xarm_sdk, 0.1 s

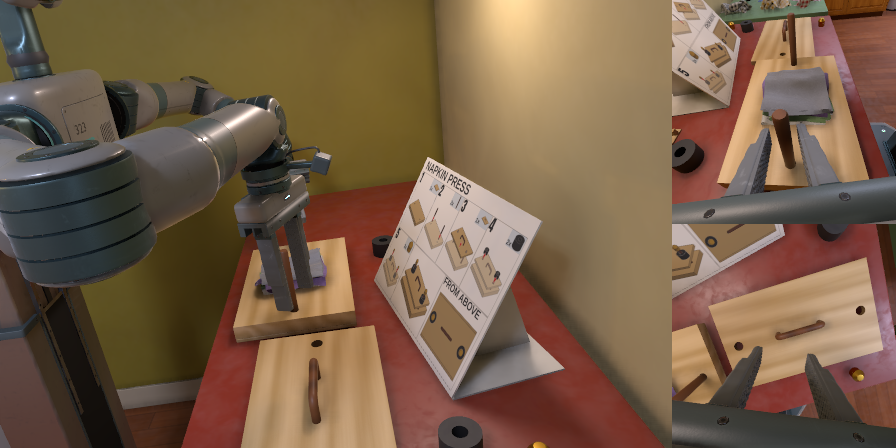R 466 -253 188, 5 -2 -100, -42 -91 0, 59. L 432 255 120, 12 -80 -59, -99 -15 1, 35. Base. Camera 557 -965 565, -2 93 -36, 99 -3 -14
right.set_servo_cartesian([466.0, -252.6, 188.4, 179.8, -3.0, -25.1])
right.set_gripper_position(391)
left.set_servo_cartesian([432.0, 255.4, 120.1, 178.7, -54.0, -80.0])
left.set_gripper_position(236)
base.move(0.0, 0.0, 0.0)

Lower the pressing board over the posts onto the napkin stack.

right.set_servo_cartesian([465.9, -252.5, 188.3, 179.8, -2.9, -25.1])
left.set_servo_cartesian([428.6, 272.6, 136.5, 178.7, -54.0, -80.0])
left.set_gripper_position(262)
base.move(0.0, -0.1, 0.0)
